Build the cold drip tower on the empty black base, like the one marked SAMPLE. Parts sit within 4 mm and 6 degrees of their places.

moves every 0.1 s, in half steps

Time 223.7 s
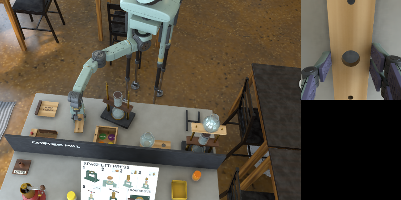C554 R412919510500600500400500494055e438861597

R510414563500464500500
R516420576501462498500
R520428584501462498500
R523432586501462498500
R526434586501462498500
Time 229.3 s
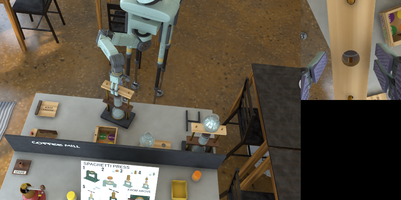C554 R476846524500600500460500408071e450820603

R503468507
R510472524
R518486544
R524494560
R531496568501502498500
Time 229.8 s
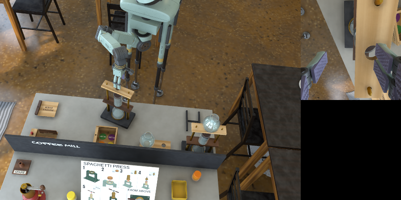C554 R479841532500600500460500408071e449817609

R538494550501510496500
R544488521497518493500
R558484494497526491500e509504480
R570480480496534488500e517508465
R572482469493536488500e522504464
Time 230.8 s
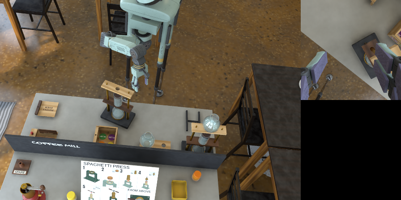C554 R511836523512598484419500441071e456819597

R544522436487536491500e521524459
R538528434487536494500e522522464
R535534432486536495500e520528463
R529536433485536494500e519528465
R524540434483536496500e518528466
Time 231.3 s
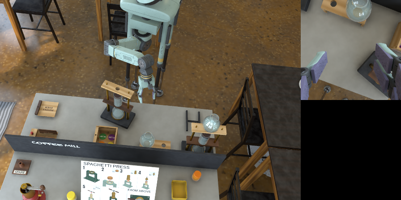C554 R521845504509594468403501475071e462825586

R522542433485536497500e523536463
R521544434484536499500e528530463
R518546435484536499500
R515548435483536500500
R512552436484536501500
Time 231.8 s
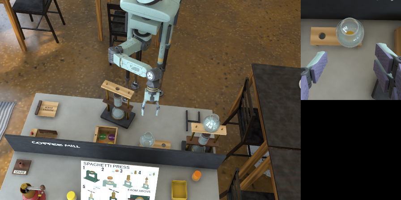C554 R526857486497589454400500508071e470832578

R510552439486536503500
R509554441485536504500
R507556444485536504500
R504556452485534504500
R499546466489526505500
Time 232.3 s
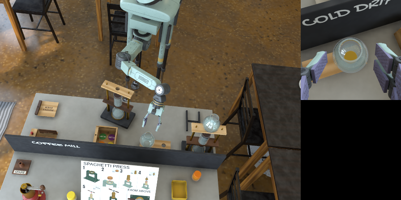C554 R528870472479583448407500537071e481836570

R497534479492518504500
R497518491
hold
R497500501500500500500
hold
R498502499
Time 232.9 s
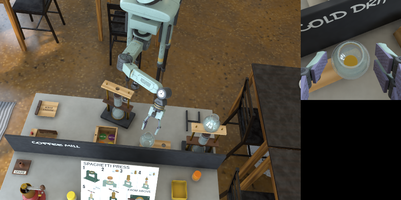C554 R528875470474581447411500545071e484838568

R498512496
R497522493
R497534491
R495542489
R494538491
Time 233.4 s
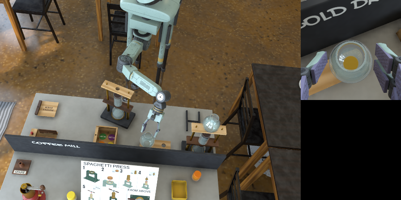C554 R527881468474581448411500545071e484841567

R496526492
R498514496
hold
hold
R500500500500500500468
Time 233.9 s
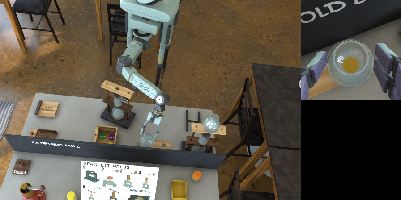C554 R526886467474581447411500545071e483843567

hold
hold
hold
hold
hold
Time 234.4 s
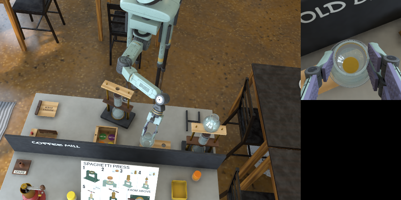C554 R527886467474581447411500545049e483843567

hold
hold
hold
hold
R500480500
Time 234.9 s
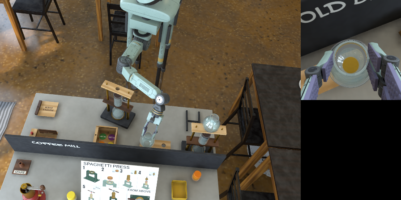C554 R527886467474581448411500545049e483843567

R500458500
R500438500
R501430503
R501434513
R502442526498498499500
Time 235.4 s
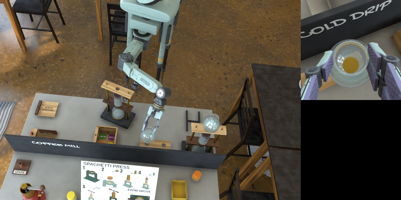C554 R527871468474581448411500545049e485837568

R499438543500494500500
R500428560500492500500e465474522
R497418571500492500500e460482523
R495420574500492500500e461476529
R492424575500492500500
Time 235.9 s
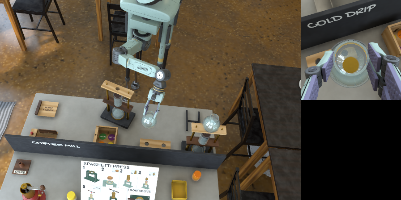C554 R526850485478581445407500538049e476830575

R493422578500492500500
R489424580502492501500
R487426579502492501500
R481428577500492500500
R477430579500492500500
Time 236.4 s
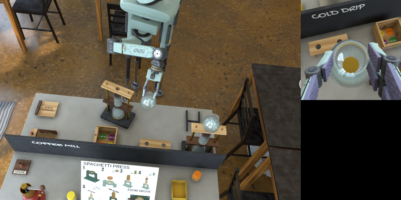C554 R524833504482581444405500531049e467820586

R469432581500492500500
R462434576500492500500e462486542
R452438574500492500500
R441442571501492498500
R433448563503492499500e456494557
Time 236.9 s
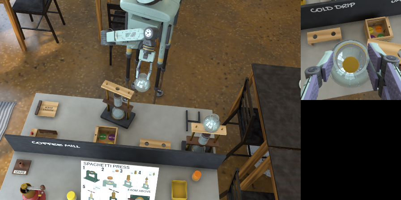C554 R511814527487581442403501523049e456816599

R422452558502492501500e454498560
R413458549500492500500
R407462543500492500500
R407468533500494500500
R409474527500496500500
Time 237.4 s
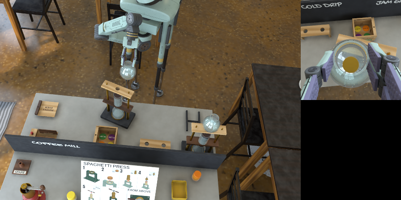C554 R488804539491581442401500516049e445818613

R424480516e475506541
R447486507
R476494500
R493498500
hold
hold
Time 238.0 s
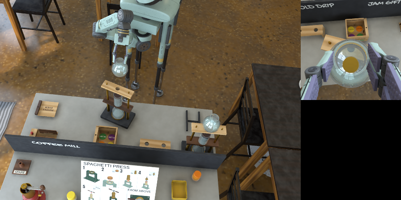C554 R478802541491581442401500515049e441819619

hold
R498500482
R494502462
R492506441
R490510433500498500500
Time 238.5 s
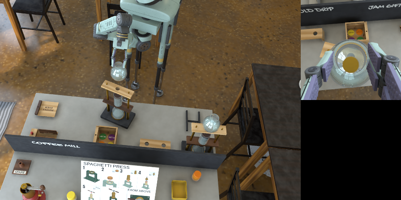C554 R477803531491581442401500515049e443819616

R492518444
R495526468500500500500
R498530489
R500534500
R499542502
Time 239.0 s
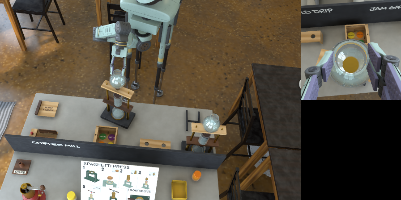C554 R476811525491581442401500515049e442823613

R500546500e481534499
R500538500
R502526501
R501512503
hold
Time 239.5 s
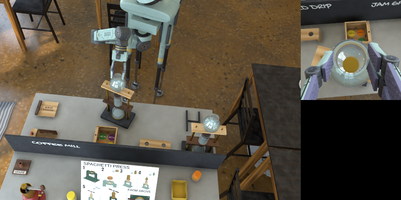C554 R476819525492581442401500515049e438829613

hold
hold
R500502500500500500523
hold
hold
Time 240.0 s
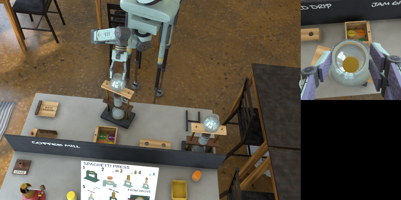C554 R476819525492581442401500515060e438829614

hold
hold
hold
R501490506
R502476518
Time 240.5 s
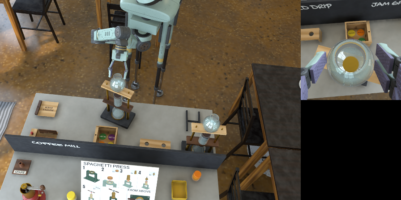C554 R476818526492581442401501515072e438828614

R504458537502500501528
R506444555
R511448573500500500500
R512470588e490478554
R510488584e485482565
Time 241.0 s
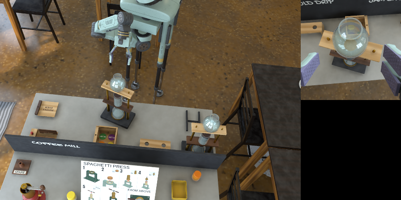C554 R479807544491581442401500515096e438822622

R508496566
R505498539
R501502516
hold
hold
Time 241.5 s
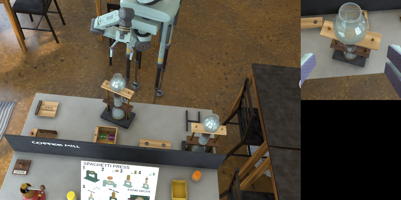C554 R480807551491581442401500515100e437820629

hold
hold
hold
hold
hold
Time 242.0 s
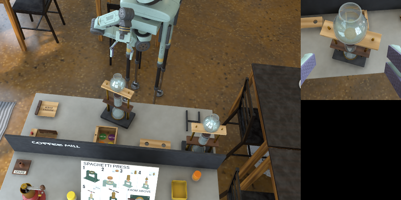C554 R480807551492581443401500515100e437820629

hold
hold
